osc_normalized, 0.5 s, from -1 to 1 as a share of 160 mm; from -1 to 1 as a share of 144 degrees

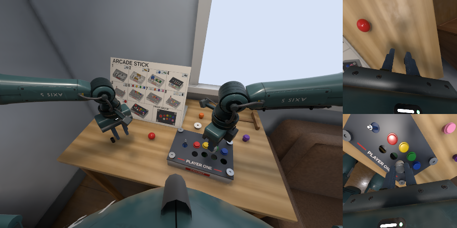R 367 -140 118, 0 -1 -100, 70 -71 1, 22. L 428 212 92, 0 -1 -100, -64 77 0, 27. Base. Camera 112 2 513, 72 2 -69, 3 -100 0

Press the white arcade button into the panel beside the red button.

[0.007, 0.309, -0.149, 0.001, 0.002, -0.019, 0.72, 0.000, 0.000, 0.000, 0.000, 0.000, 0.000, 0.51, 0.000, 0.000, 0.000]
